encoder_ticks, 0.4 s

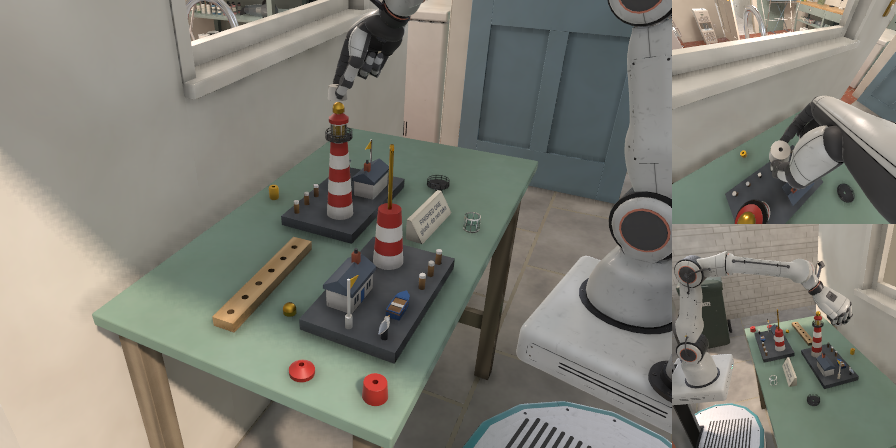R joints 3 9 90 -16 49 38, 735 6 283, 22 41 -88, 74 -66 -12, 20, tips 21 38 176, 22 95 178, 9 64 89, -14 61 79, -31 59 72. Torso joints 410. Base. Camera -68 939 666, 57 -64 -51, -76 -65 -2
2080,2148,3070,1865,2608,2480,20,21,38,176,22,95,178,9,64,89,-14,61,79,-31,59,72,410,0,0,2048

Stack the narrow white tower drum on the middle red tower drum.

2002,2001,3143,1653,2771,2690,5,22,50,173,24,82,175,9,64,89,-14,62,79,-30,59,73,410,0,0,2048
